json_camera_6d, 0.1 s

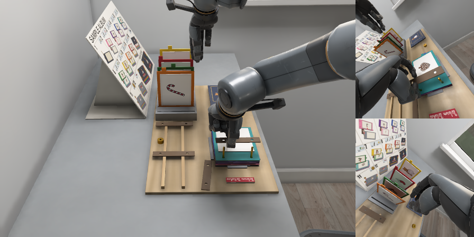R 55 -179 1004, 1 91 41, 0 -41 91, 9, tips 17 34 123, 25 60 125, 6 59 124, -13 40 67. L 122 55 874, 2 85 53, 18 52 -84, 6, tips 17 -30 108, 25 -60 109, 6 -45 63, -14 -43 56. Base. Camera 582, -1 -85 -53
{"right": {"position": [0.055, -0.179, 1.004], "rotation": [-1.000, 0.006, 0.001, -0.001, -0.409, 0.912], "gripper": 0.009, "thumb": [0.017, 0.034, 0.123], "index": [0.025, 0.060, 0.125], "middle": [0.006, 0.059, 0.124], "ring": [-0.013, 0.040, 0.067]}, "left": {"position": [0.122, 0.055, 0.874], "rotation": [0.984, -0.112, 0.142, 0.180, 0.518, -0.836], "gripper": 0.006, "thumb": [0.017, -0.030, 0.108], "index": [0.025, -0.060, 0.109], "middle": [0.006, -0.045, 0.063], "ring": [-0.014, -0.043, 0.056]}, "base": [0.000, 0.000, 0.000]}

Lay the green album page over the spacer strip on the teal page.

{"right": {"position": [0.014, -0.184, 1.023], "rotation": [-1.000, 0.005, 0.010, 0.006, -0.533, 0.846], "gripper": 0.009, "thumb": [0.017, 0.034, 0.123], "index": [0.025, 0.060, 0.125], "middle": [0.006, 0.060, 0.125], "ring": [-0.013, 0.040, 0.067]}, "left": {"position": [0.122, 0.055, 0.874], "rotation": [0.983, -0.113, 0.141, 0.180, 0.519, -0.836], "gripper": 0.000, "thumb": [0.018, -0.042, 0.103], "index": [0.024, -0.049, 0.103], "middle": [0.006, -0.045, 0.063], "ring": [-0.013, -0.043, 0.056]}, "base": [0.000, 0.000, 0.000]}
